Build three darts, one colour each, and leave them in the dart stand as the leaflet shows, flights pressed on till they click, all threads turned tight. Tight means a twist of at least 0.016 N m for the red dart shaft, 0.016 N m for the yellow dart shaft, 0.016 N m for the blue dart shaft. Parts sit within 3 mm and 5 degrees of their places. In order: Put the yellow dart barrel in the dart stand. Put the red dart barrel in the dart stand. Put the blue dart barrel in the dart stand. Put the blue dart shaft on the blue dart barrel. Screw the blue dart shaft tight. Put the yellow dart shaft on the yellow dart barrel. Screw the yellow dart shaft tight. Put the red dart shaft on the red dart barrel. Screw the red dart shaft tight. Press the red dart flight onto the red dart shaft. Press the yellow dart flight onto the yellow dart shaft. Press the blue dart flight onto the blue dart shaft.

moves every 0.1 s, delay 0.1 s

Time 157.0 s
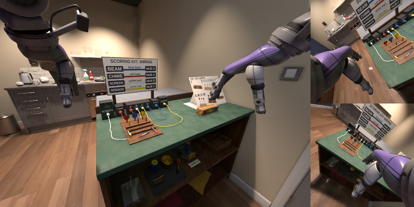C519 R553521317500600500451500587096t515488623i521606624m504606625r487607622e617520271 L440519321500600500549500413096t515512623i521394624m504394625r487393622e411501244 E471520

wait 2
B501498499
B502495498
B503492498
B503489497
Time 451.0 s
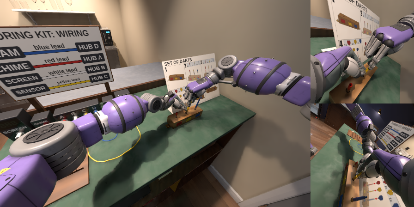C538 R543578353481598500403482482000t508544625i523552625m506544568r490541561e606536294 L539587354580559491489500401000t513459623i518451625m506456568r490459560e447551279 E476538

Rr500500501
Ri498496498m500499501
Rt507506498i498495498
Ri498494498
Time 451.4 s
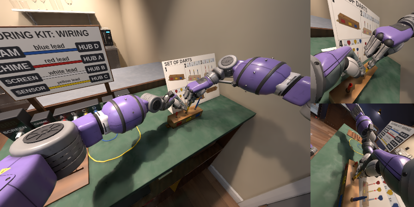C538 R543578353481598501403482483000t511543625i520553626m506544569r490541562e606536294 L539587354581559491489500401000t513459623i518451625m506456568r490459560e447551279 E476538

Rt507507497i498494497
Ri498493497
hold
Rt507506498
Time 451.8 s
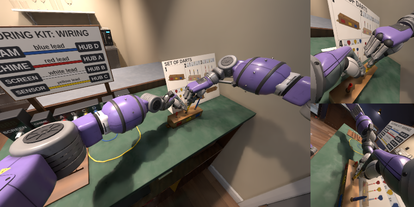C538 R543578353481598501403482483000t512545624i517553625m506544570r490541562e606536294 L539587354581559491489500401000t513459624i518451625m506456568r490459560e447551279 E476538

Rt503495501i499504501
R501500498499499500500t503491501i499507501
Ri499508501
R501500499500500500500t500495500i502505500
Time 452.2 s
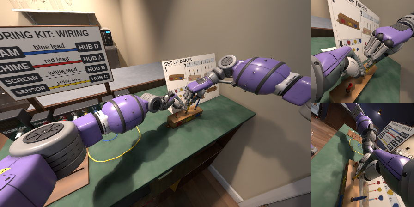C538 R543578352481598500403482482000t513538625i516557626m506544570r490541562e605536294 L539587354580559491489500401000t513459624i518451625m506456568r490459560e447551279 E476538

Rt494500500i506501500 L505501499
Rt491504500i508497500
Rt492506500i507495500 L504501499
Rt498507500i503494500
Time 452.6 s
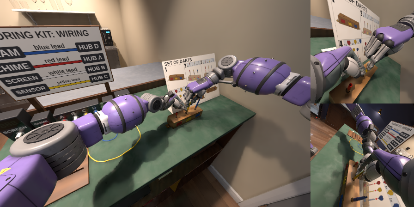C538 R543578352481598500403482482000t507538625i523558626m506544570r490541562e606536294 L539587354580559491489500401000t513459624i518451625m506456568r490459560e447551279 E476538

Rt505508499i498492498
Rt509509499i495491498
Rt510506500i496495499
hold
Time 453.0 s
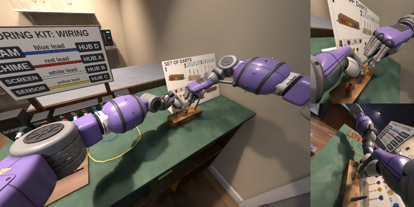C538 R543578352481598500403482482000t508543625i522552626m506545570r490541562e605536294 L539587354580559491489500401000t513459624i518451625m506456568r490459560e447551279 E476538

Rt508506499
Rt508507498i499495498
Rt508508498i498494498
Rt509508497i498494497
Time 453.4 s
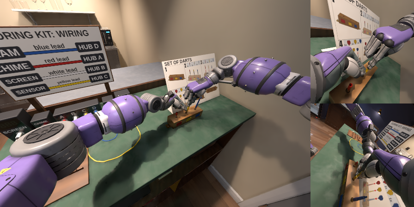C538 R543578353481598500403482482000t509541625i520553626m506544570r490541562e605536294 L539587354581559491489500401000t513459624i518451625m506456568r490459560e447551279 E476538

Rt509509497i498493497
hold
Lt504496499i500502499
Rt505500500i499502500
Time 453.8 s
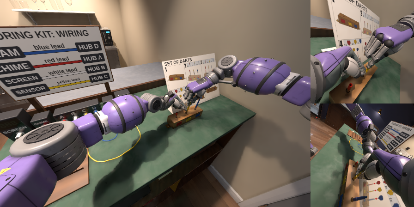C538 R543578353481598500403482482000t511541625i517554626m506544570r490541562e605536294 L539587354581559491489500401000t513459624i518452625m506456568r490459560e447551279 E476538

Rt505497500i499505500
Rt504495500i499506500
Rt502497500i501505500
Rt496500500i504502500
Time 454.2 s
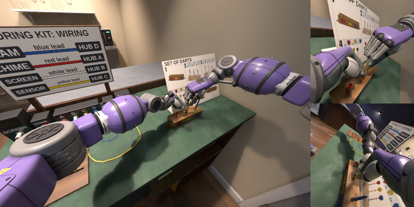C538 R543578352481598500403482482001t514536625i516559626m506544570r490541562e605536294 L539587354580559491489500401000t513459623i517451625m506456568r490459560e447551279 E476538

Rt492504500i508498500
Rt491506499i508495500
Rt495506499i504494500
Rt502507499i499493499
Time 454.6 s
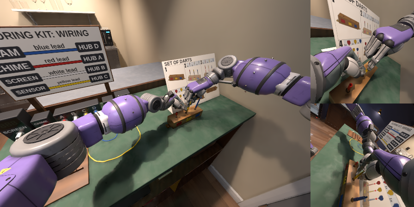C538 R543578352481598500403482482000t506540625i525557626m506544570r490541562e605536294 L539587354580559491489500401000t513459623i517451625m506456568r490459560e447551279 E476538

Rt507508499i496491498
Rt509508499i496491498
Rt509504500i497496499
R501500500t508504500
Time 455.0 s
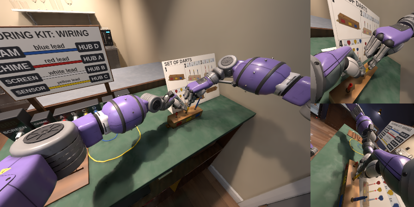C538 R543578352481598500403482482000t509545624i521552626m506544570r490541562e605536294 L539587354580559491489500401000t513459623i517451625m506456568r490459560e447551279 E476538

hold
Rt508506498i498497498
Rt509507498i498496498
Rt509508497i498495497
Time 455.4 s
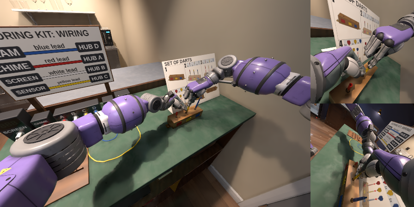C538 R543578352481598500403481482000t509542625i519552626m506544570r490541562e605536294 L539587354580559491489500401000t513459623i517451625m506456568r490459560e447551279 E476538

Rt509508497
hold
L505501499
Rt506497501i498506501
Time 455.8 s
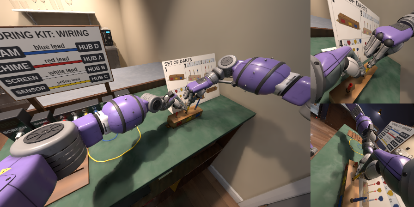C538 R543578353481598500403481482000t509542624i517551626m506544570r490541562e605536294 L539587354581559491489500401000t513459623i517451625m506456568r490459560e447551279 E476538

Rt506494501i498509501
Ri499509500
Rt501497500i503506500
Rt494502500i507502499 L504501499
